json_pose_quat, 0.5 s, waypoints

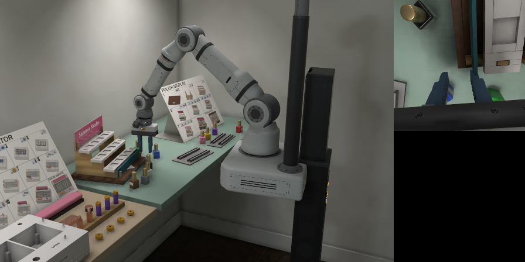R 598 -119 54, -1 0 -100, 100 8 -1, 34. Camera -242 1734 807, 29 -90 -31, -95 -31 1
{"arm": {"position": [0.598, -0.119, 0.054], "rotation": [0.004, -0.679, -0.734, 0.001], "gripper": 0.034}}

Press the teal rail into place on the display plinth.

{"arm": {"position": [0.598, -0.119, 0.056]}}
